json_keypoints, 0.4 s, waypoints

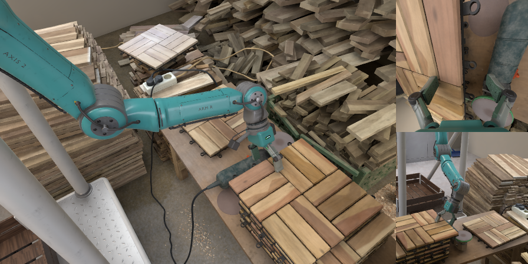R 851 -245 124, 0 -45 -89, 1 89 -45, 96. Camera 424 -606 882, 32 59 -74, 84 -54 -7
{"arm": {"points": [851.9, -191.5, 231.2, 850.8, -297.2, 150.1, 851.9, -193.6, 97.9]}}

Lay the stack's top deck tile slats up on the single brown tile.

{"arm": {"points": [851.5, -177.6, 223.4, 850.0, -292.1, 161.1, 850.7, -212.2, 97.7]}}
